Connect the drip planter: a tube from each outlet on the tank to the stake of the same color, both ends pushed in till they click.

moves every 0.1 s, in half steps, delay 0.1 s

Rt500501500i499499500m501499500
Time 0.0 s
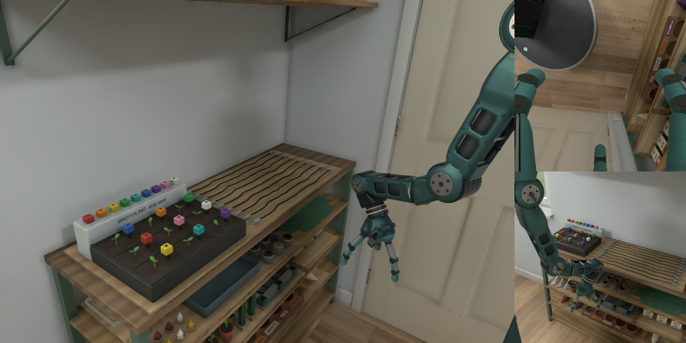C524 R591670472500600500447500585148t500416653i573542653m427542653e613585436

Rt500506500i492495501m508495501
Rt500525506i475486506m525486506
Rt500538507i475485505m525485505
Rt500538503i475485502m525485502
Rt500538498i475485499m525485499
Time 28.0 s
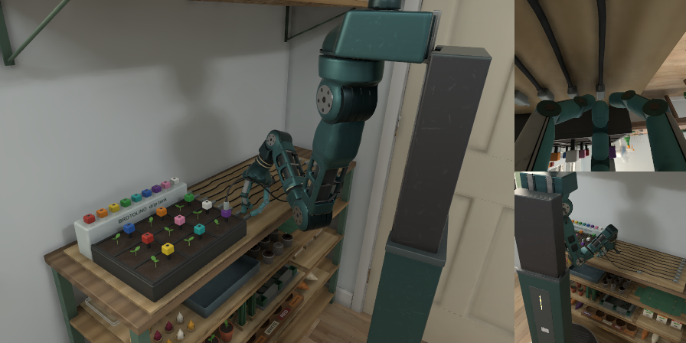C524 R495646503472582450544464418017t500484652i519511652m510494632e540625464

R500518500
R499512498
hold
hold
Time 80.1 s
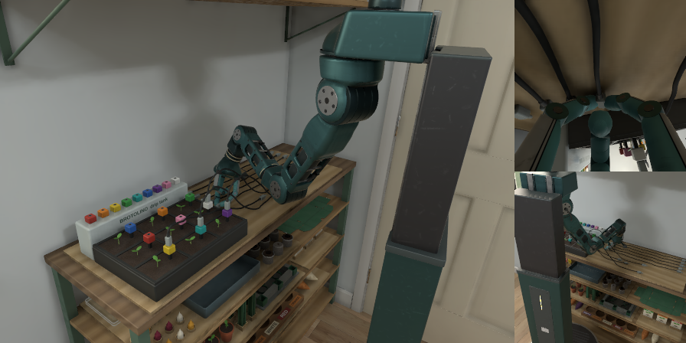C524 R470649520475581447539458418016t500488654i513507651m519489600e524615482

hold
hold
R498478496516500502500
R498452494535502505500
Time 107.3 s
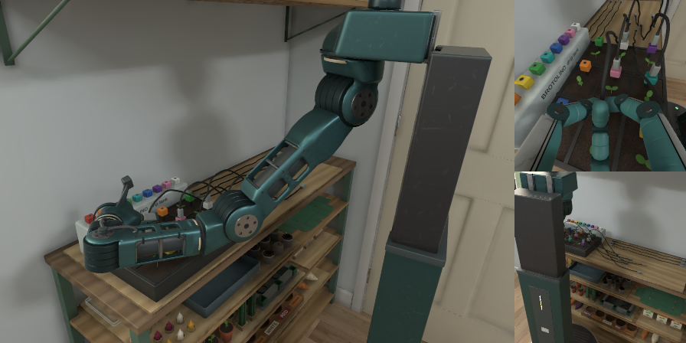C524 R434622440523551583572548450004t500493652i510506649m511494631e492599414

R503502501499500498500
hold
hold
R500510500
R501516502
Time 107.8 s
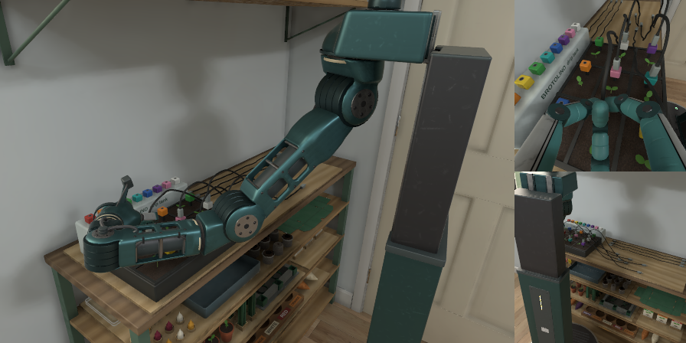C524 R434622440523551583573547450004t500494652i510506649m511494631e492599414

R501520502
R501524502
R501528502
R501534502
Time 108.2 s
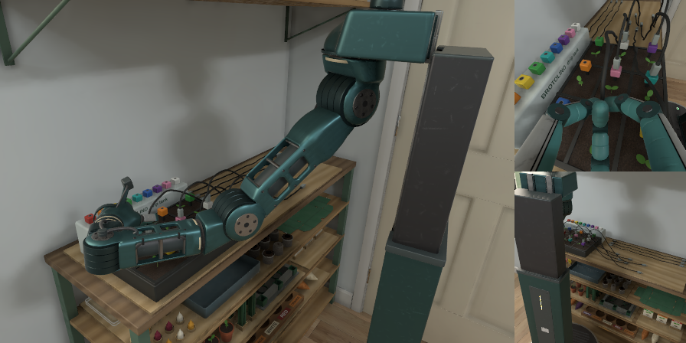C524 R433623440523550583572548451004t500494652i510506649m511494631e491598414

R502538504
R503534503
hold
hold
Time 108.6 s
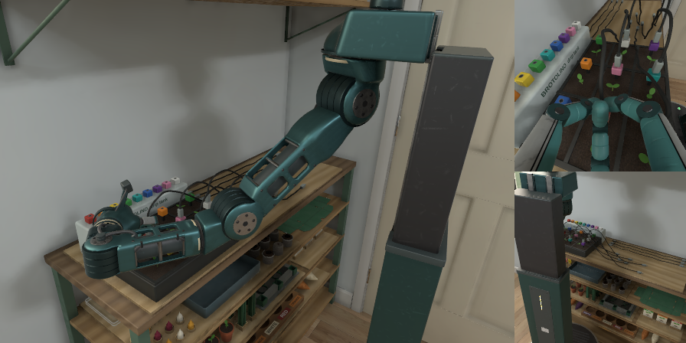C524 R433624440523550584572549451004t500493652i510506649m511494631e490598414

R504532505
hold
hold
R502522506
R500512506
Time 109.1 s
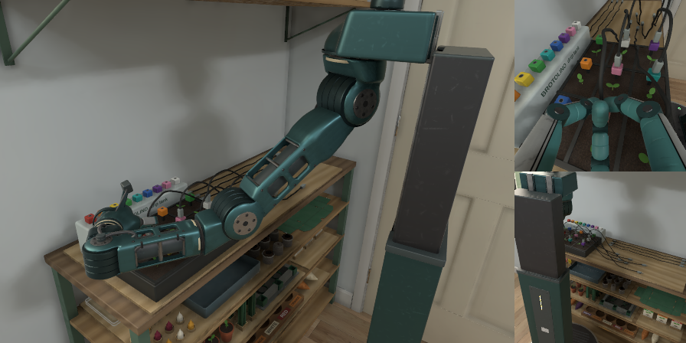C524 R433624440523550584572549451004t500493652i510506649m511494631e490598414

R500504506
R502496506
R502494506
hold
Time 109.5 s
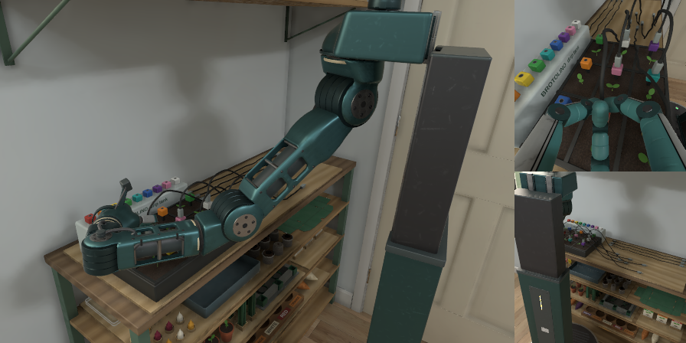C524 R433623440523551583573547450003t500494652i509505649m511494631e491599414

hold
hold
Rt500501499i497498496
Rt500479502i510506498
Rt500482500i510506498
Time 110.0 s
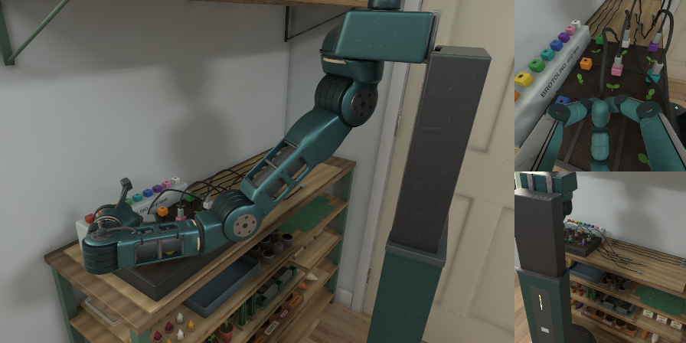C524 R433623441523551583573547450004t500493652i510506649m511494631e491599414

Rt500481501i510506498
Rt500500501i507504503
Rt500508500i502501505
Rt500511498i498499504
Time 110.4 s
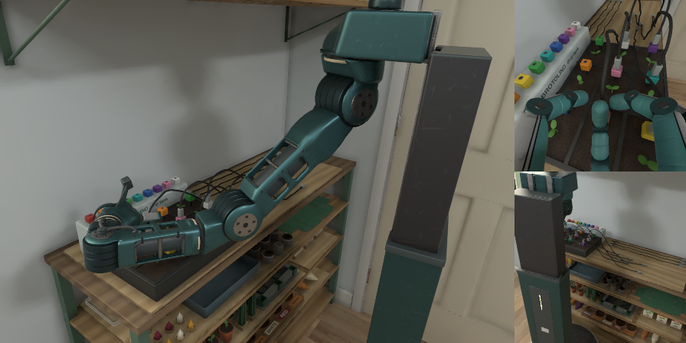C524 R433623441523551583573547450025t500474653i520512646m511494631e491599415

Rt500508497i497498503
Rt500505498
Rt500502499
Rt500498502
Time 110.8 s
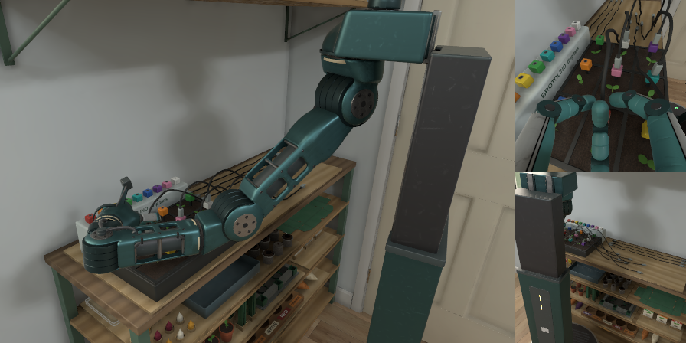C524 R433623441524551583573547450017t500485651i520511651m511494631e491599415

Rt500498502
R497498497
R481482490494500502500
R462464487488500507500
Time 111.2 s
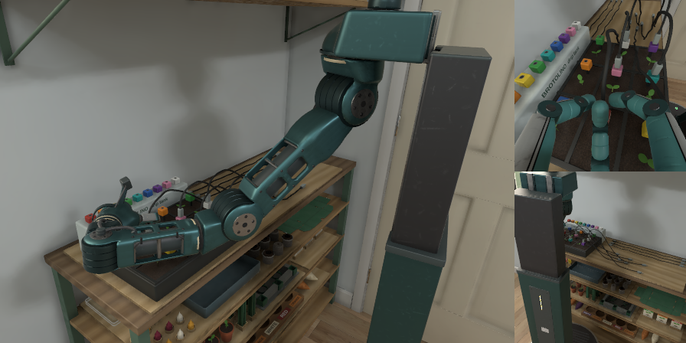C524 R432622440523551583573547450017t500484653i519511652m511494631e491599414

R450450510472500520500
R450448536455498533500
R469456545452496541500
R490464543456492546500
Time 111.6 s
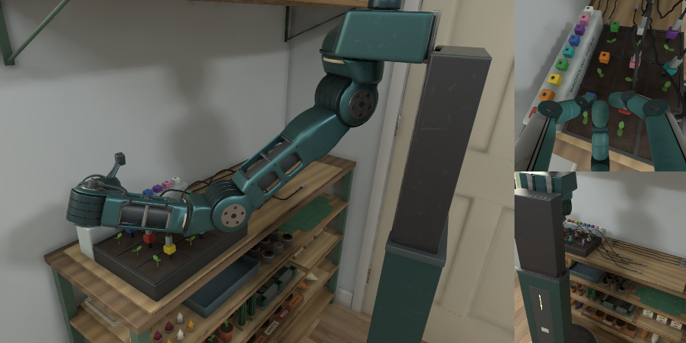C524 R422613443512573567565546439017t500484653i519511652m511494631e486595417

R502464553458490550500
R507462571460488551500
R508468589466488544500
R510478604474490532500
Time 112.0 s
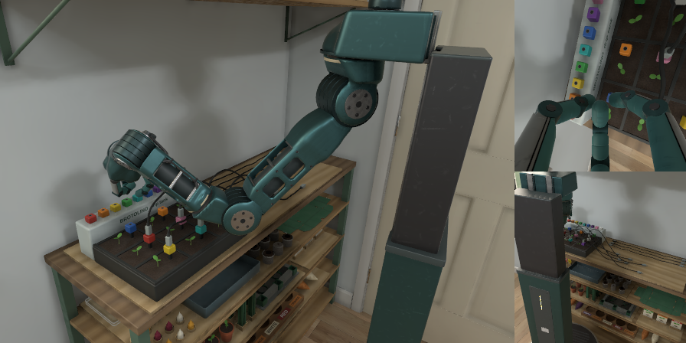C524 R421607453482588544555546430017t500484653i519511652m511494631e492605429

R513488611481494523500
R517498612485498517500
R520506608489498509500
R522512606490500506500
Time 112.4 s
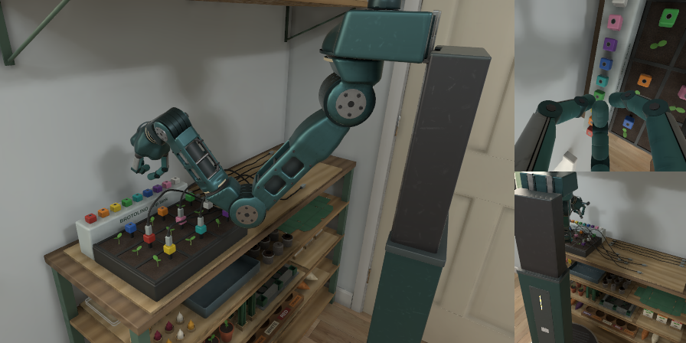C524 R424604478463589527550544425017t500484653i519511652m511494631e497610445

R525520604489500505500
R527526603488502503500
R529532603487502499500
R530538600484502498500
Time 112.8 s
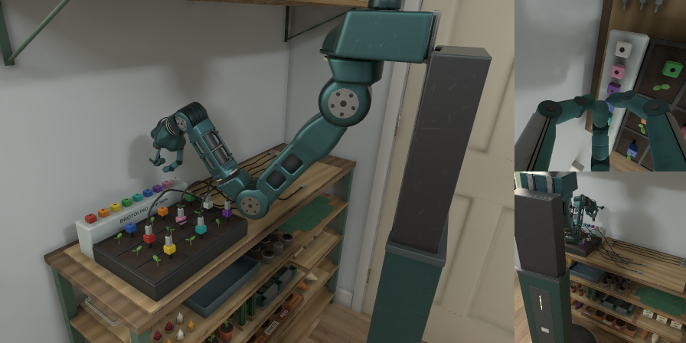C524 R429609501461590519549538421017t500484653i519511652m511494631e501612459

R530542596482502499500
R531548593480502498500
R534556588475500497500
R532562584470500499500
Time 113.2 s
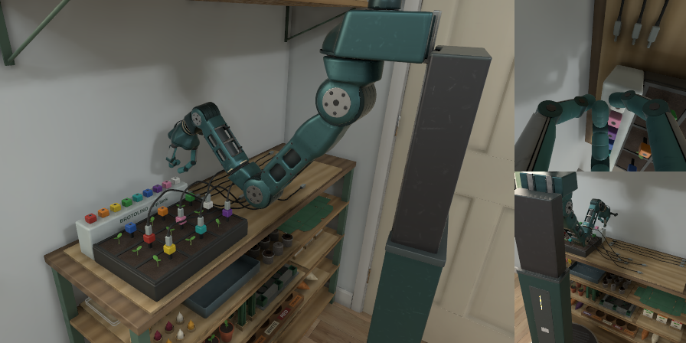C524 R435619521463593506549525416017t500484653i519511652m511494631e506612471

R532572578461500499500
R531580570454500499500
R525578550449502497500
R518570529446502496500
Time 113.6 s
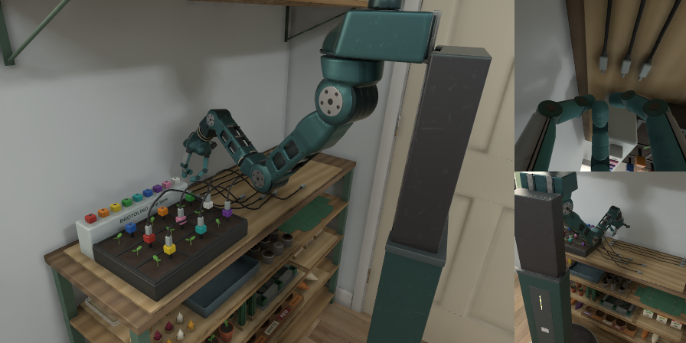C524 R441633534464592482549502413017t500484653i519511652m511494631e511607485

R525552507457502496500
R541536483472502496500
R549520467
R550510463497500499500
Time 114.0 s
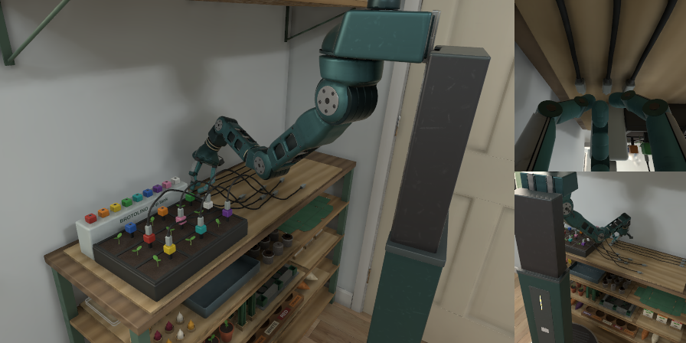C524 R449645535467582453547472417017t500484653i519511652m511494631e513601494

R536504472
R516502487
hold
hold
